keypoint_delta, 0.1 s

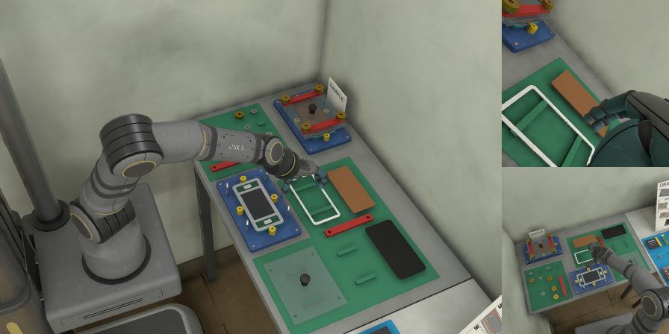R 116 1042 860, 0 100 0, 92 0 40, 78, tips 12 -6 104, 17 85 105, 3 84 105. Base. Camera 1923, 0 75 66, 100 0 0

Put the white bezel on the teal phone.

R538509507498501498506500503t500499500i500501500m500500500 B500500500
